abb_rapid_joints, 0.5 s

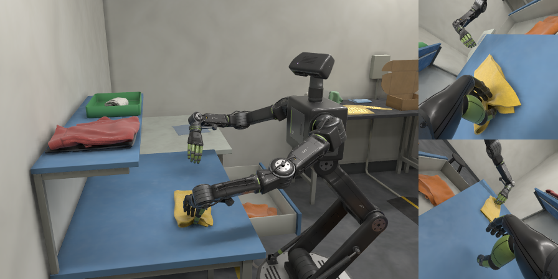R joints 60 41 -50 78 -76 72 108, 550 -166 904, 19 20 -96, -4 98 20, 57, tips 15 11 125, 21 83 125, 4 83 125, -13 83 121, -28 86 109. L joints 68 32 -56 30 112 -86 -110, 605 282 840, 20 -22 -95, 9 97 -21, 25, tips 15 -27 125, 21 -67 126, 4 -66 126, -13 -66 121, -28 -69 109. Torso joints 378. Base. Camera 726 1529 1574, -13 -94 -31, -99 15 -1
T_ROB_R: MoveAbsJ [59.9,41.3,-50.5,77.7,-75.7,72.4,108.4], vmax, fine, tool0;
T_ROB_R: g_MoveTo 56.7;
T_ROB_R: Set_thumb [14.8,11.1,124.6];
T_ROB_R: Set_index [21.2,82.6,125.4];
T_ROB_R: Set_middle [3.8,82.9,125.0];
T_ROB_R: Set_ring [-12.8,83.4,121.4];
T_ROB_R: Set_little [-28.0,85.6,109.3];
T_ROB_L: MoveAbsJ [68.5,32.3,-55.8,29.8,112.5,-85.9,-109.6], vmax, fine, tool0;
T_ROB_L: g_MoveTo 24.7;
T_ROB_L: Set_thumb [14.8,-26.7,124.6];
T_ROB_L: Set_index [20.7,-66.6,125.5];
T_ROB_L: Set_middle [4.0,-66.2,125.6];
T_ROB_L: Set_ring [-12.7,-66.5,121.3];
T_ROB_L: Set_little [-28.0,-68.6,109.5];
Set_torso [378.4];
Set_base [0.0,0.0,0.0];

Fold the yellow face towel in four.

T_ROB_R: MoveAbsJ [59.9,41.3,-50.4,77.8,-75.7,72.4,108.5], vmax, fine, tool0;
T_ROB_R: g_MoveTo 56.9;
T_ROB_R: Set_thumb [14.9,11.3,124.5];
T_ROB_R: Set_index [21.1,82.4,125.4];
T_ROB_R: Set_middle [3.9,83.1,125.0];
T_ROB_R: Set_ring [-12.7,82.9,121.4];
T_ROB_R: Set_little [-27.8,85.2,109.3];
T_ROB_L: MoveAbsJ [68.6,31.5,-55.4,27.9,112.9,-86.7,-110.9], vmax, fine, tool0;
T_ROB_L: g_MoveTo 6.3;
T_ROB_L: Set_thumb [15.8,-38.4,122.3];
T_ROB_L: Set_index [21.0,-61.9,124.5];
T_ROB_L: Set_middle [4.0,-64.0,125.1];
T_ROB_L: Set_ring [-12.7,-60.7,121.3];
T_ROB_L: Set_little [-27.6,-62.5,109.5];
Set_base [-0.1,0.0,0.0];
